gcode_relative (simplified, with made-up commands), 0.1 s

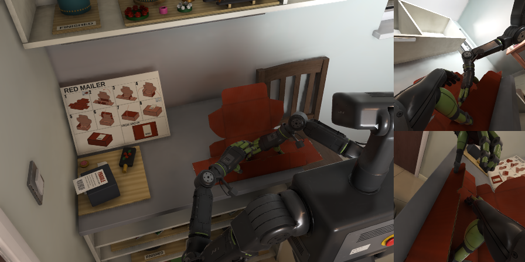R 504 -35 777, 3 1 -100, 21 98 2, 96, tips 15 -37 105, 21 129 107, 4 131 108, -12 131 104, -31 124 84. L 450 82 871, 36 -68 -64, -29 57 -77, 92, tips 14 9 123, 21 -97 126, 4 -97 125, -13 -97 122, -28 -97 106. Base. Camera -335 487 1794, 72 -19 -66, -29 -96 -3

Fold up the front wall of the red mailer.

T1 G91 G1 X-0.4 Y0.1 Z0.2
T2 G91 G1 X-17.7 Y4.9 Z1.8 A-2.2 B-0.3 C0.0 S96.0
